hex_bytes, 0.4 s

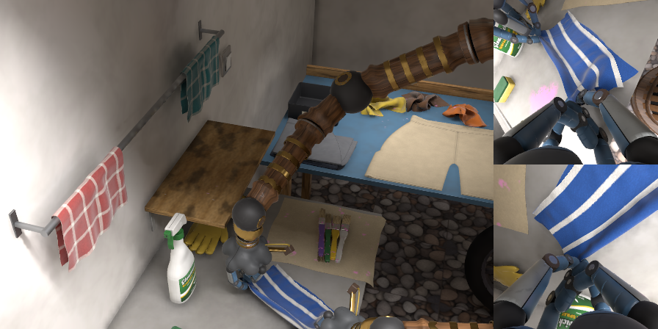R -19 1251 1174, -4 98 17, -73 9 -68, 0, tips 0 -3 174, -25 0 111, 8 13 180, 18 0 144. L 159 1252 981, -44 71 55, 73 -7 68, 0, tips 0 5 175, -27 0 110, 0 -13 180, 12 0 139. Base. Camera 2206, -1 59 81, 100 1 0

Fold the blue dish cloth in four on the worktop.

80D8C186A8317DE803FFF8008008008008008008008008008008008007AF7508517FC81A7DAFFF800800800800800800800800800800800800800800800
